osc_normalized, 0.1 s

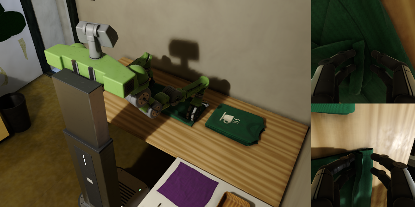R 517 -319 41, -48 0 -88, -88 0 48, 32, tips 18 -24 147, 18 24 147, -18 24 147, -18 -24 147. L 649 155 38, 0 0 -100, 82 -57 0, 33, tips 18 25 147, 18 -24 147, -18 -24 147, -18 24 147. Base. Camera -759 -900 1305, 63 44 -64, 57 -82 0

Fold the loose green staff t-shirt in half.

[0.037, 0.002, 0.077, 0.003, -0.071, 0.000, 0.38, 0.000, 0.000, 0.000, 0.000, 0.007, -0.001, 0.000, 0.000, 0.000, 0.000, 0.000, 0.000, 0.007, -0.005, 0.081, 0.000, 0.000, 0.000, 0.38, 0.000, 0.000, 0.000, 0.000, 0.000, 0.000, 0.000, 0.000, 0.000, 0.000, 0.000, 0.000, 0.000, 0.000, 0.000]
